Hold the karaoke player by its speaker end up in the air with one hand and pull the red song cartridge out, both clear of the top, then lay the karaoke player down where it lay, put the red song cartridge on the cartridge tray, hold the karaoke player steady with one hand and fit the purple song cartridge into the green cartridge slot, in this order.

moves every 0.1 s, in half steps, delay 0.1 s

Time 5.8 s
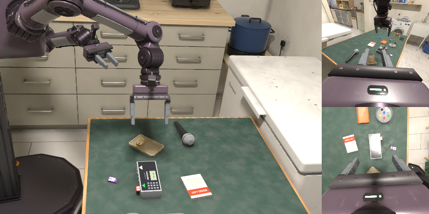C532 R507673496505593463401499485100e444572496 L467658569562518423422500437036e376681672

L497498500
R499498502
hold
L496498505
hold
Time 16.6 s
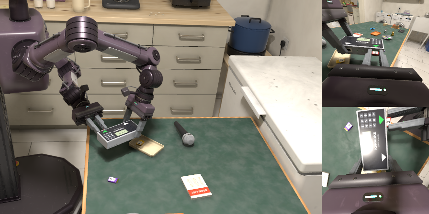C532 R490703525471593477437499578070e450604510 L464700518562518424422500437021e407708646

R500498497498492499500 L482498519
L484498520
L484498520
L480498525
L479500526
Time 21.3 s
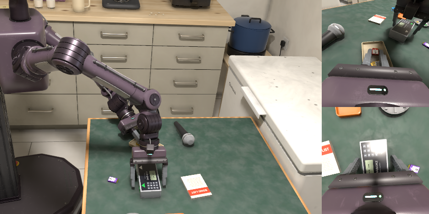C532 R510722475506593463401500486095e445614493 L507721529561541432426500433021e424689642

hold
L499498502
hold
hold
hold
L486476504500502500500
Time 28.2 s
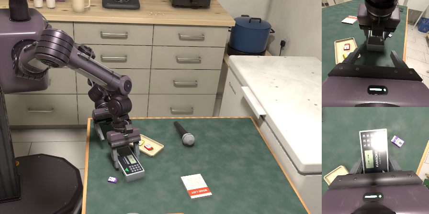C532 R490722500517593466411500455070e434608489 L477713526542541419411500455094e423691655

R497498500500500500490
R496498505500500500490
R492496509
R489496517
R488496524
R488496524
R489498520
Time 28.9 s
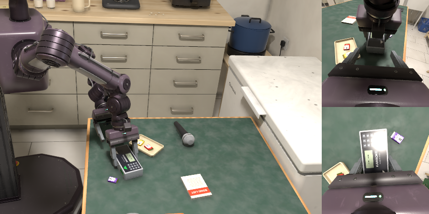C532 R488722504517593466411500455070e436607491 L477713526542541419411500455094e423691655

R493500512501500498520
hold
R496498502500500500500
hold
hold
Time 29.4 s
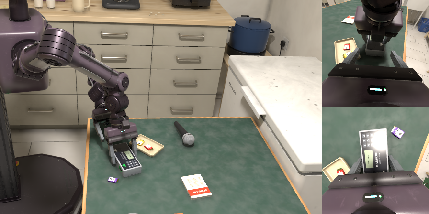C532 R487722506518593466411501455089e436607491 L477713526542541419411501455094e423691655

hold
hold
hold
R503470490
R506442479500498500500
R500440474500488500500
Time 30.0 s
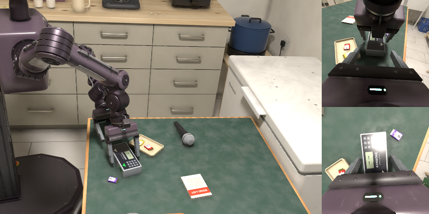C532 R488716503518593467411501455090e431605490 L477713526542541419411500455094e423691655

R491458470500476500460
R486478470498468499460
R483492476498466499460
R481498479500468500500
R481500479500468500500
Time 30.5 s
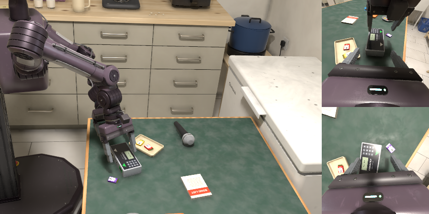C532 R484711496526593473427501432083e415601485 L477713526542541419411500455094e423691655

R479498478500466500460
R479496478500466500472e450494495
R479496478500466500500e448506488
R479500478500466500500e446514484
R479506478500466500500e450518485
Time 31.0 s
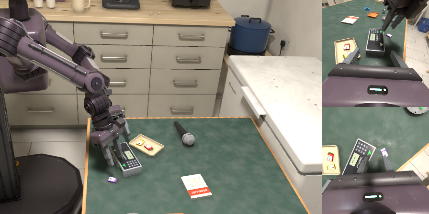C532 R479711489534593483453501412040e399600483 L477713526542540419411500455094e423691655

R476514475498466499500e461510494
R474526471498466499500e476504498
R474534471500468500500
R484524482500480500500
hold
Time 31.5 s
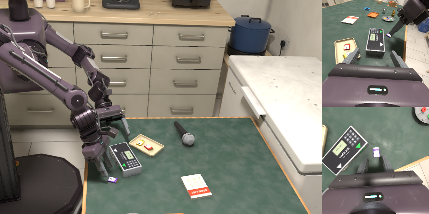C532 R474718482537592492479500402040e392602482 L477713526542541419411501455094e423691655

R496498502
hold
hold
hold
R501508498503500513500
R503516500505500525500
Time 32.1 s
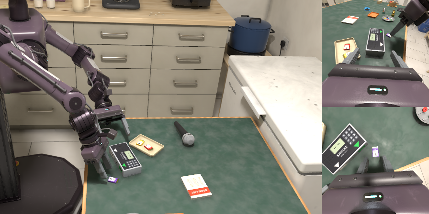C532 R474718482536593493480500402040e394602481 L477713526542540419411501455094e423691655

R504522501506500531500
R503520500504500529500
R499516502504500521500
R497514503502502510500
R497508500
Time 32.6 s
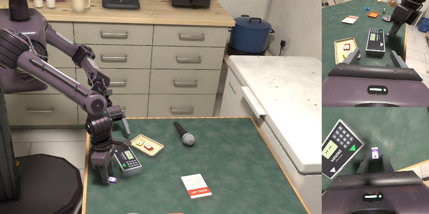C532 R475724482513599497479500402040e407607479 L477713526542541419411500455094e423691655

R497502500500500500500
hold
R499496502500500500460
hold
hold
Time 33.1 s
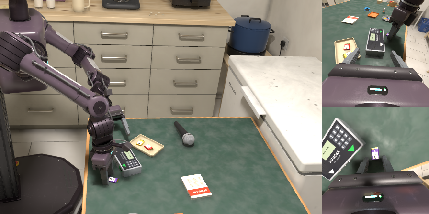C532 R475725482513599497479500402040e407608479 L477713526542541419411500455094e423691655

hold
hold
hold
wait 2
R496488502500488500500 L503504490
R495478503500478500500 L508512478
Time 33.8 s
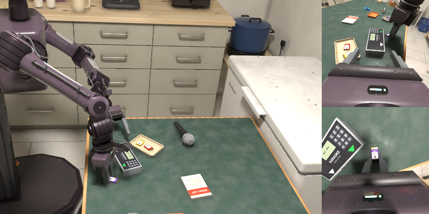C532 R475724482513599498480500402021e407607479 L477713526542540419411500455094e423691654

R496482505500472500500 L509516476500502500500
R498490506500468500500 L509514476
R497496507500466500500 L512516476
R497496507500466500500 L510518475
R495494506501468498500 L507516482
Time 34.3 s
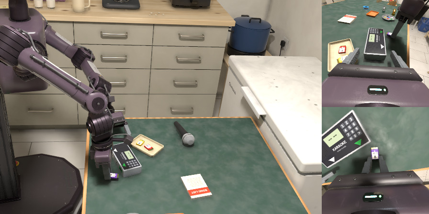C532 R474721484513599501509500400021e406604481 L480718519541541418410500455094e423690646

R495494506501468498500 L502510488
R497494507500466500500 L501504496
R499496507498468499500
R502496507498474499500
R504496508500480500500
